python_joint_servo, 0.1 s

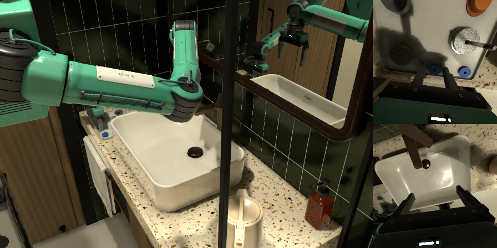R joints 69 8 -70 81 -114 102 -113, 607 45 1178, 0 0 -100, 0 -100 0, 110. L joints -21 39 1 95 37 -73 6, 330 497 830, 1 1 -100, 4 -100 -1, 44. Torso joints 898. Base. Camera 138 -1040 1746, 33 78 -52, 91 -41 -3
right.servo_j([1.199, 0.132, -1.228, 1.409, -1.991, 1.779, -1.973])
right.gripper.move(0.110)
left.servo_j([-0.372, 0.679, 0.009, 1.666, 0.653, -1.272, 0.098])
left.gripper.move(0.044)
torso.move(0.898)
base.move(0.000, 0.000, 0.000)

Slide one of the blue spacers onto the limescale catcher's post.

left.servo_j([-0.372, 0.678, 0.007, 1.665, 0.648, -1.271, 0.100])
left.gripper.move(0.025)
